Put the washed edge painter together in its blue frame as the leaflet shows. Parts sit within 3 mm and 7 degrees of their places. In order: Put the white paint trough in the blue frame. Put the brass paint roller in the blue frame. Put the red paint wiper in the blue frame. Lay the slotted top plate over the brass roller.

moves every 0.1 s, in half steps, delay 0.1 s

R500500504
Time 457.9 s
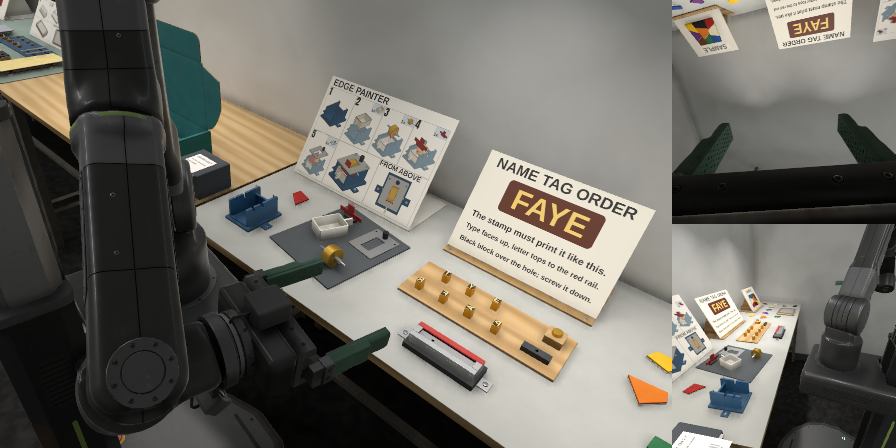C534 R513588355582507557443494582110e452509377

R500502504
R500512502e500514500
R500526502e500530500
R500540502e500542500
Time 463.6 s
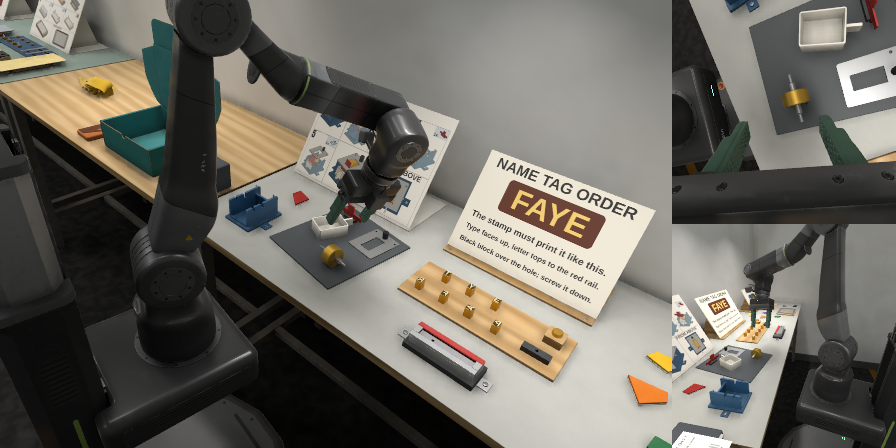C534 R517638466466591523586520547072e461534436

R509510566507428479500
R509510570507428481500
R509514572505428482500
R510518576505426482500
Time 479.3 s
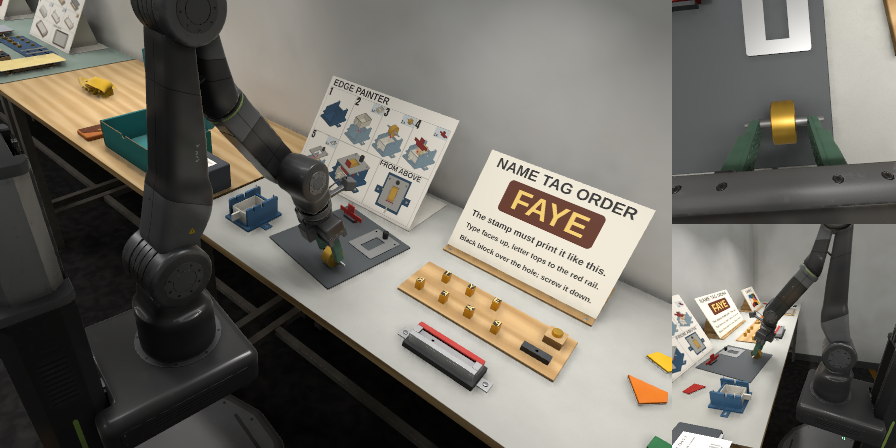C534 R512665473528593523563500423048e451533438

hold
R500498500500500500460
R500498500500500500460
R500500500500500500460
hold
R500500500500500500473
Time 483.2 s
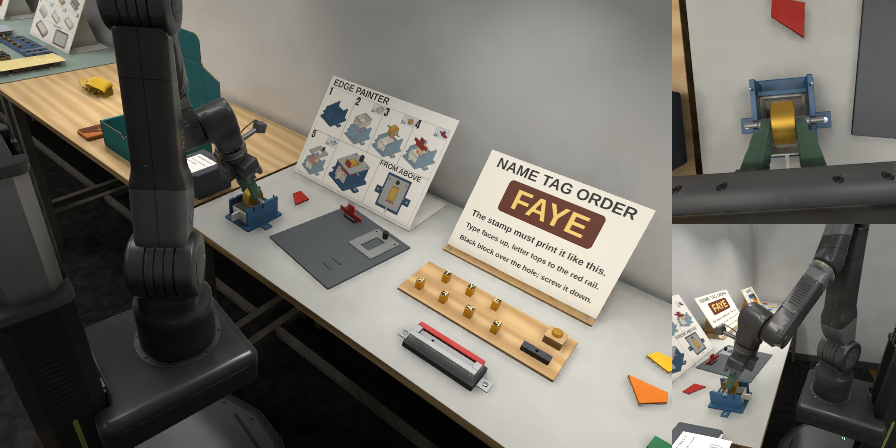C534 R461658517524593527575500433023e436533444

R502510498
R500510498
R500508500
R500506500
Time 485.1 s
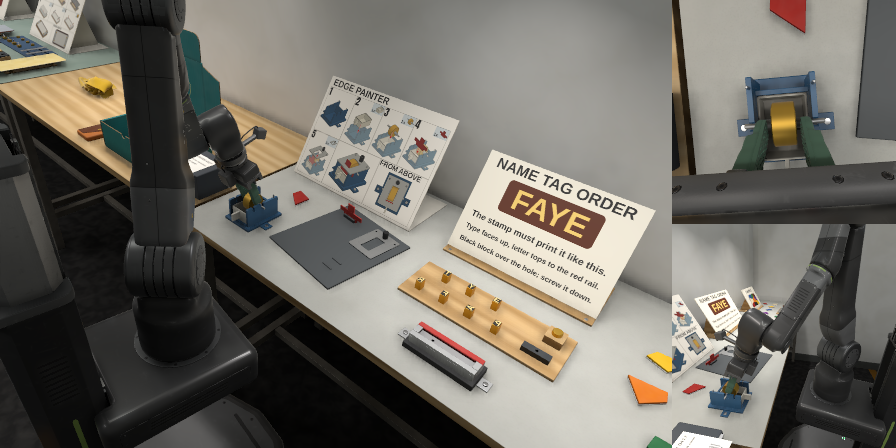C534 R461661517524593527575500433033e436533448

hold
R500482498
R504462498
R518446499
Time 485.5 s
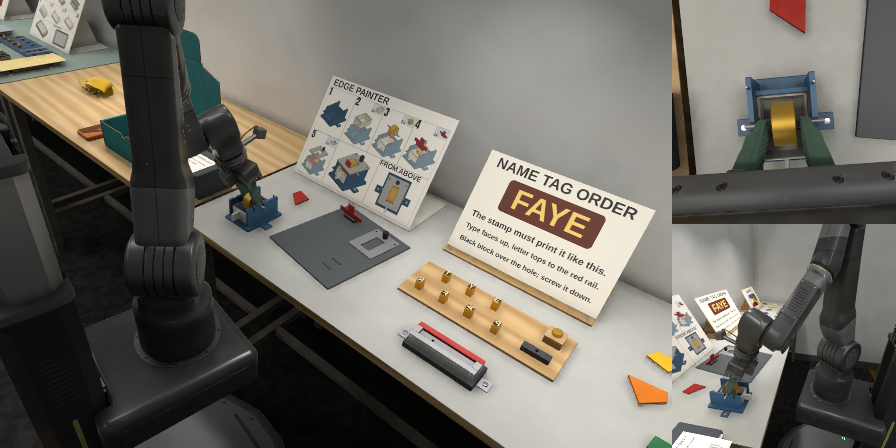C534 R461660517524593527575500433033e436533447

R540444501500502500500
R572458503500504500500
R599476505500506500515
R613490504500508498500
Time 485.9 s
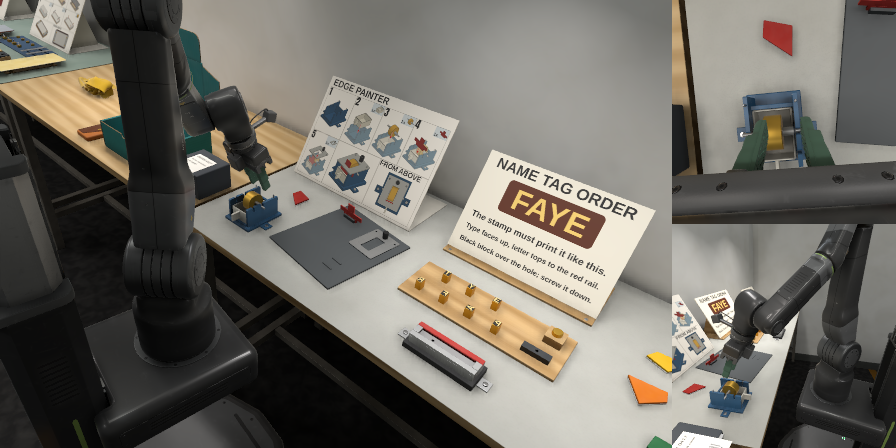C534 R469649518524593527574500433033e438532438

R617498503500510498500
R619502503500510498500
R617506503502510498500
R613512504502510498500
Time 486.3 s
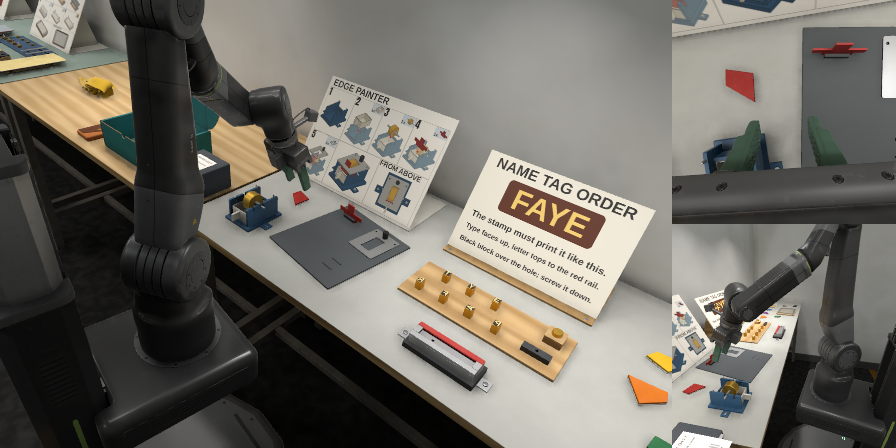C534 R493648518526593525569500428048e443533444

R608520502500510498500
R592526501500508498500
R574530501
R550526502500502498500
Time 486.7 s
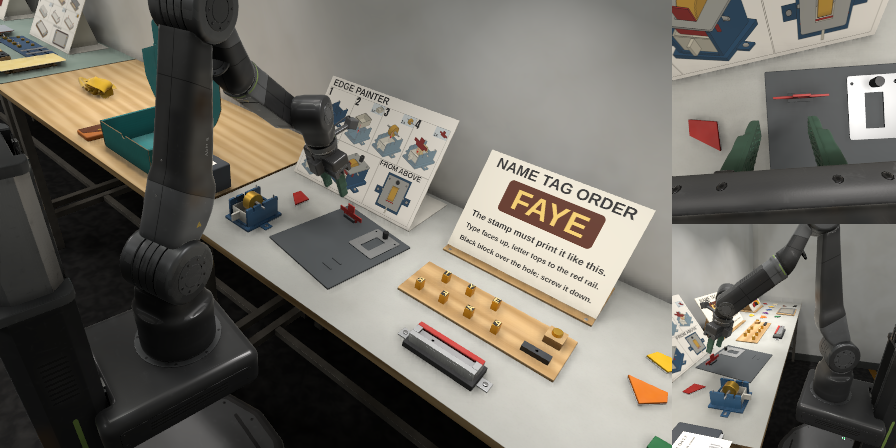C534 R516652519528593524565501424048e453536454

R532520502500502498500
R516512499
hold
hold
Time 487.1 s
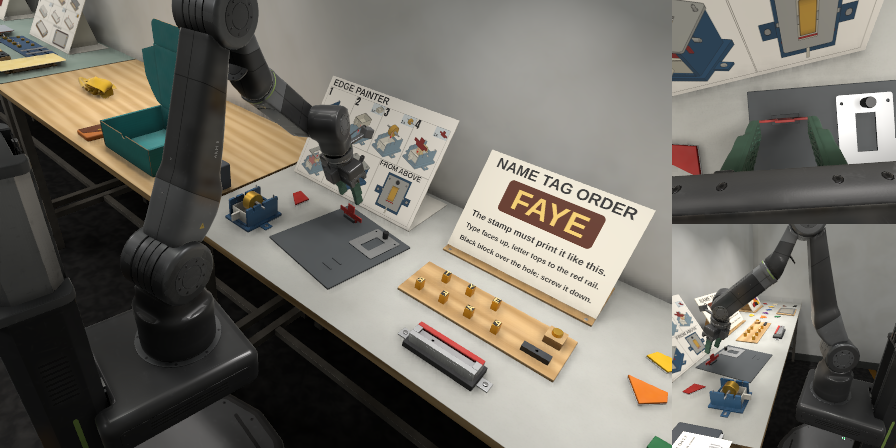C534 R524657519529593524564500423048e459539459

hold
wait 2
R498498498
hold
R498498498
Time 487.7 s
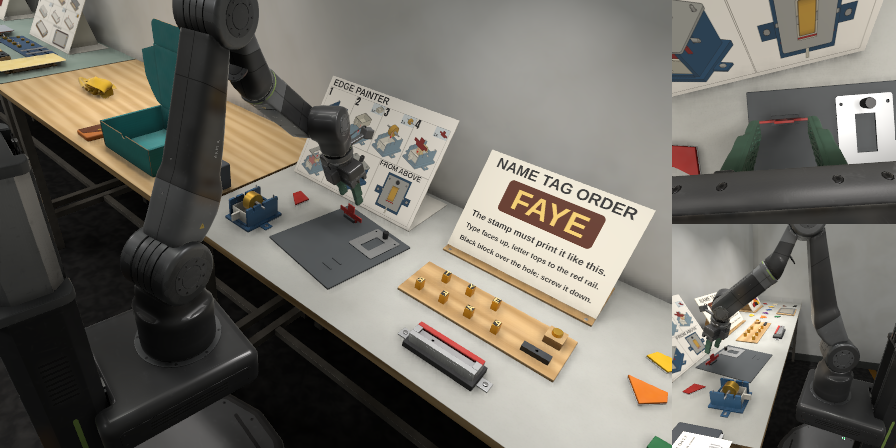C534 R523657519529593524564500423048e459539459

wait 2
R498516498
R498534498
R500538498500502500500
R500532498
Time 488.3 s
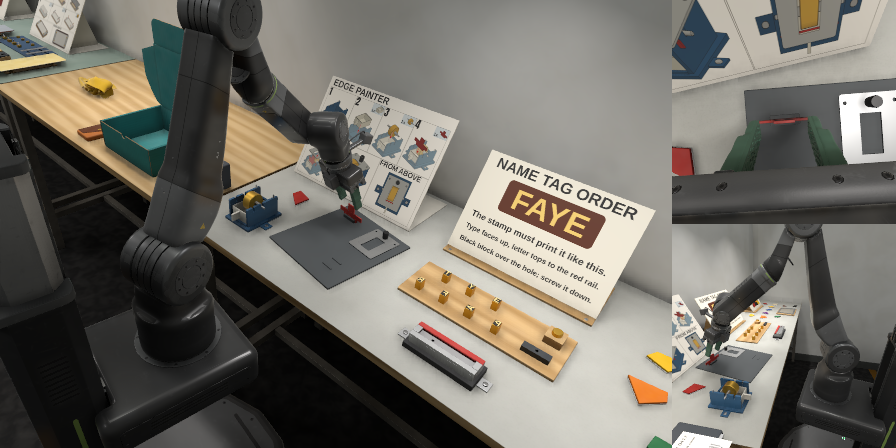C534 R523661519529593524564500423048e460540461

R500526500
R498520498
R498510498
hold
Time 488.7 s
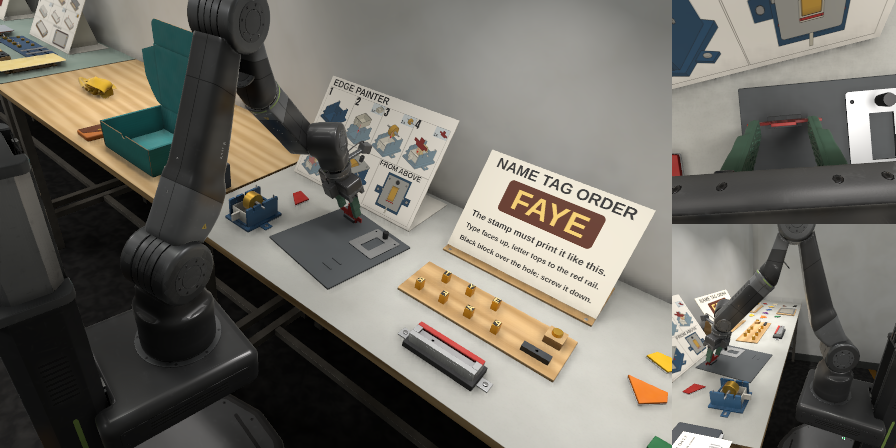C534 R523666519529593523563500422048e462542465

hold
R500500498500500500460
R500500498500500500460
R500498498500500500460
hold
R498498500502500500468
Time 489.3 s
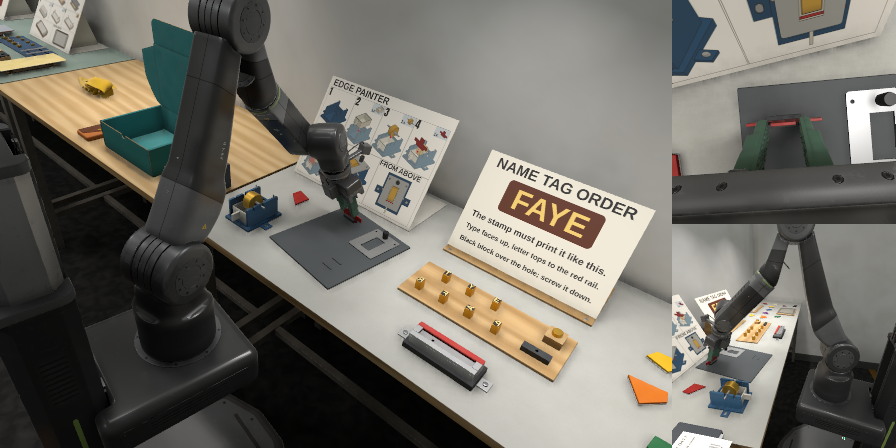C534 R523667519529593523563500422023e463542465

hold
R500496498
R500484498
R500468498
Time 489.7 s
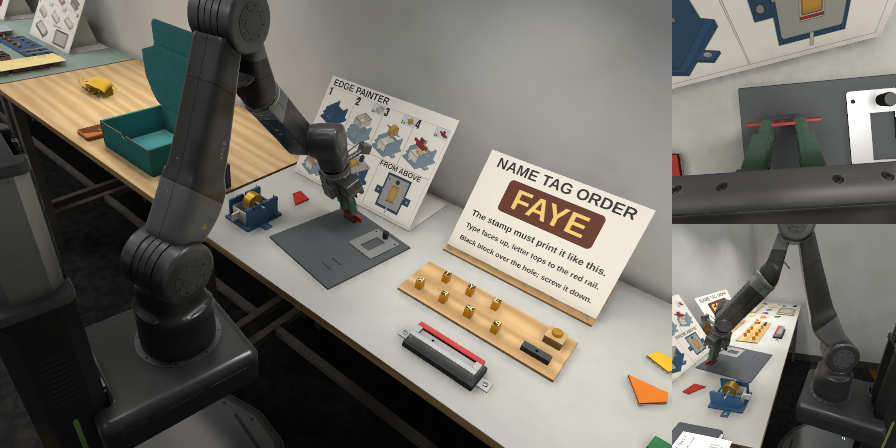C534 R523666519529593524563500422023e463542465

R498450498
R494434498
R478420498500498498500
R455418493498496500500
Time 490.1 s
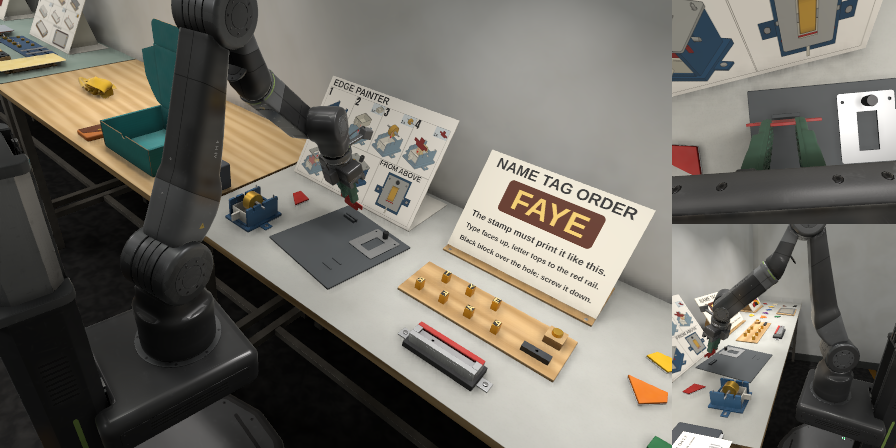C534 R522655519529593524563500422023e458539459

R425440489498494500500
R403466487500492500500
R391488486500490500500
R389496486500490502500
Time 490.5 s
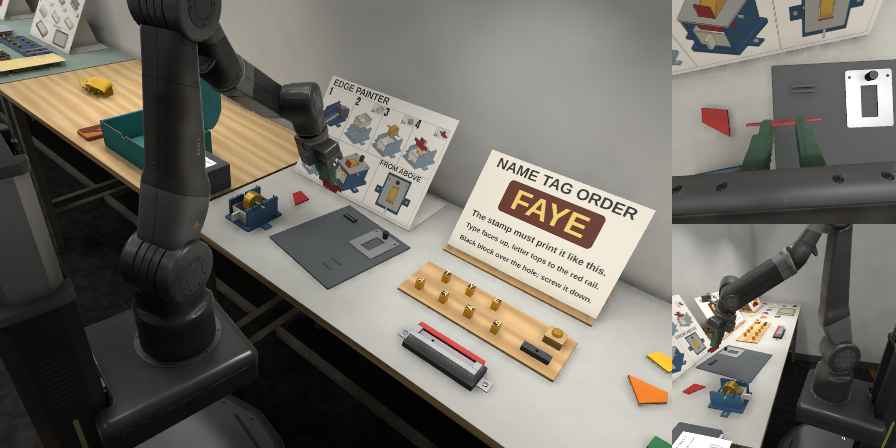C534 R506644517529592525567499426023e447534446

R389500486500492502500
R389500486500492502500
R387502486500492502500
R387502486500492502500
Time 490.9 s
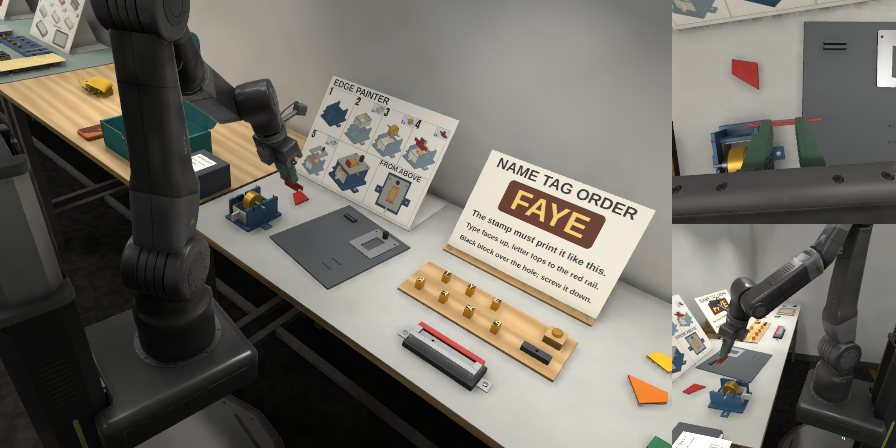C534 R485644515527593526571499429023e439532435

R391506488500492502500
R401514489500494502500
R427534491
R453548493500498502500
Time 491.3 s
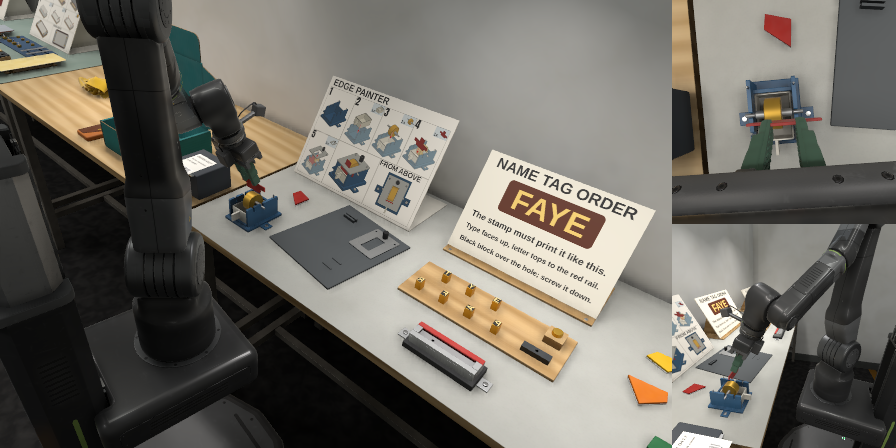C534 R460646512526592528574499433023e437531428

R478548498
R494536498
R500520500
hold
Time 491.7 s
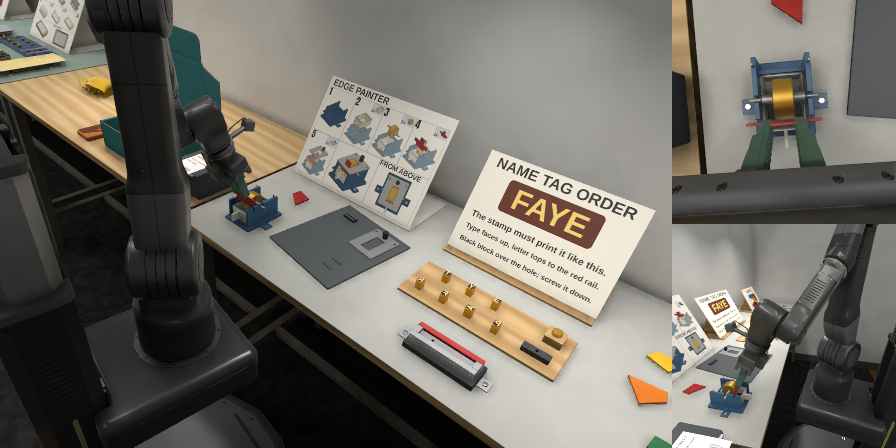C534 R456655512525593528575500434023e436531435

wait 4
R502500500
hold
R502500500
R502500500
hold
hold
R502504500
